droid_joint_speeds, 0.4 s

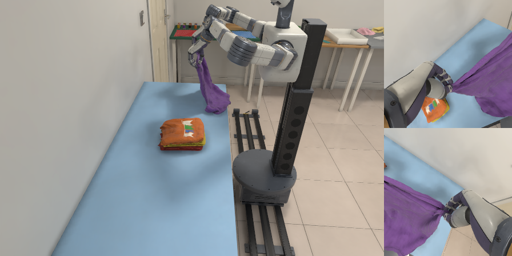R joints 103 50 -82 119 82 -82 71, 489 -131 294, -15 16 -98, 99 5 -14, 0, tips 16 42 122, 21 57 125, 4 56 124, -12 53 122, -27 55 109. L joints 113 46 -93 118 84 -84 70, 489 138 294, -14 1 -99, -99 5 15, 0, tips 15 -43 122, 22 -56 125, 4 -55 124, -12 -51 122, -28 -53 110. Torso joints 654. Base. Camera 428 1546 816, 5 -83 -55, -100 -7 1

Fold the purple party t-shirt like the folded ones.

[-0.18, -0.08, -0.08, -0.22, -0.19, 0.16, -0.13, 1.00, 0.000, 0.000, 0.000, 0.000, 0.000, 0.000, 0.000, 0.000, 0.000, 0.000, 0.000, 0.000, 0.000, 0.000, 0.000, -0.19, -0.07, -0.08, -0.21, -0.19, 0.16, -0.10, 1.00, 0.000, 0.000, 0.000, 0.000, 0.000, 0.000, 0.000, 0.000, 0.000, 0.000, 0.000, 0.000, 0.000, 0.000, 0.000, 0.000, 0.000, 0.000, 0.000]
